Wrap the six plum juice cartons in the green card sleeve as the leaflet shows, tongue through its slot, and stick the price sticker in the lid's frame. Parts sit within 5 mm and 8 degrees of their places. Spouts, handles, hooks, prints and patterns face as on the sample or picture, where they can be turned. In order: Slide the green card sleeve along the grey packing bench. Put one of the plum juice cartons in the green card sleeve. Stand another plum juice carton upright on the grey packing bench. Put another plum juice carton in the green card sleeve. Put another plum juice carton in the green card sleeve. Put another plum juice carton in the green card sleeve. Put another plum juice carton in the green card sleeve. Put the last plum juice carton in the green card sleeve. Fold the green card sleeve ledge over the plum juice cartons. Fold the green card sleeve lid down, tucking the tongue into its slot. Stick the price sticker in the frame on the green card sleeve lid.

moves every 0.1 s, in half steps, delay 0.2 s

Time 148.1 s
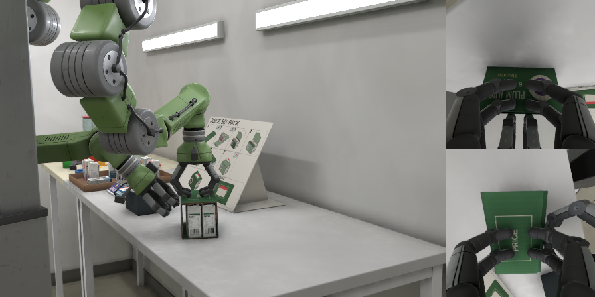C508 R480576577499600500400499493021t518482631i518519631m482518631r482482631e451526507 L465584576569572505493500600012t518514631i518486630m482485631r482515630e346536577

R523440506500488498500t500492500i500508499m500508499r500492499 L427462494
R520448510497472496500t500491501i500509500m500509500r500490500 L431448493
R508466521497446493500i500507500m500507500 L456442496
R497484529496424491500t500497500m500504500 L485444499e486490513
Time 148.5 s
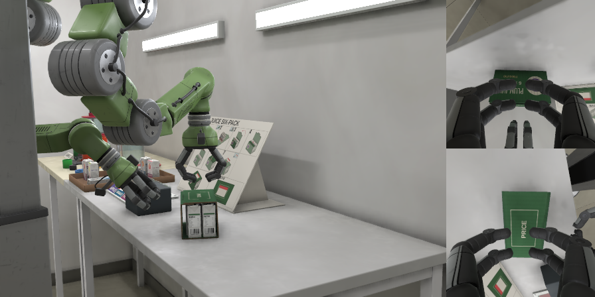C508 R485565578500600500401500486030t518477631i518523631m482522631r482478630e452521510 L452578575569572505493500600012t518514631i518486630m482485630r482515630e334529580

R492494534496416491500 L502466498e501504504
R490494532496414489500t500500499 L504488499e502504502
R490494532496414489500e499492515 L502498500
R488494531494414491500e499506516 Le499498496
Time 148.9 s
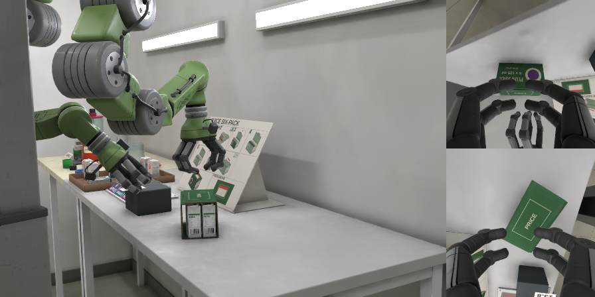C508 R484562585507600499422505437040t518472631i518528631m482528631r482472631e454516515 L448568575569572505493500600012t518514631i518486630m482485630r482515630e329525583

R488496531494416491500e499506516
R490496531494416489500
R490498531490414490500e497498515
R490498532490414490500e498500519
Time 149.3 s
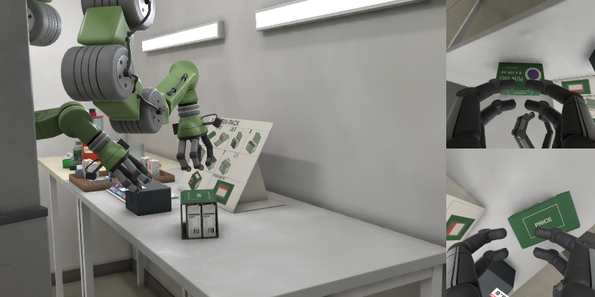C508 R482561592515599501475505403039t518472631i518528631m482528631r482472631e454516518 L448568575569572505493500600012t518514631i518486630m482485630r482515630e329525582

R490502532488414488500e497498517
R490502531488414488500
R490504531485416487500
R490506531483416487500e495500517
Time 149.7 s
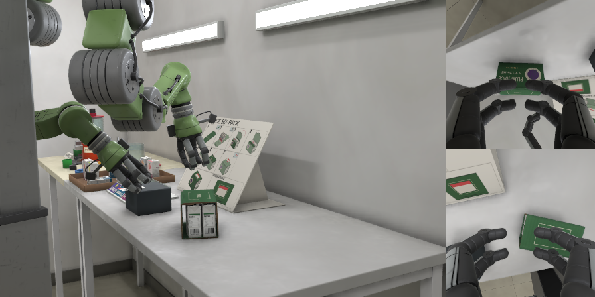C508 R480561598521598504530497405039t518472631i518528631m482528631r482472631e453515522 L448568575569572505493500600012t518514631i518486630m482485630r482515630e329525582

R490508531483418485500e496504519
R490508531483418485500e495500515
R490508531481418483500e494494513
R490510531481416483500
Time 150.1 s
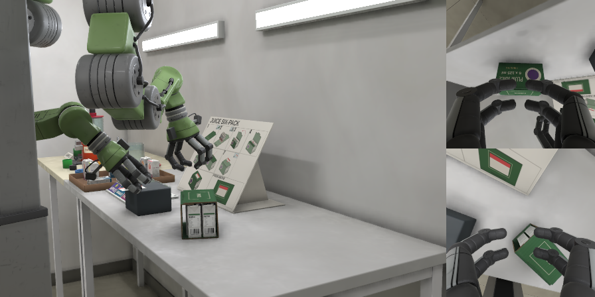C508 R478562606528596507582479447039t518472631i518528631m482528631r482472631e452515526 L448568575569572505493500600012t518514631i518486630m482485630r482515630e329525582

R490510531481418483500
R491510528481420483500
R492506524485432487500
R495506517490450490500
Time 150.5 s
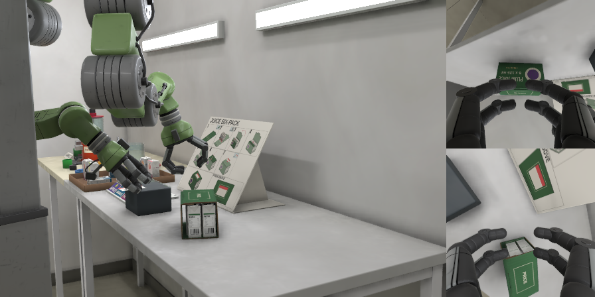C508 R476564613534593511593465507039t518472631i518528631m482528631r482472631e451513529 L448568575569572505493500600012t518514631i518486630m482485630r482515630e329524582

R498502509495472495500
hold
hold
hold
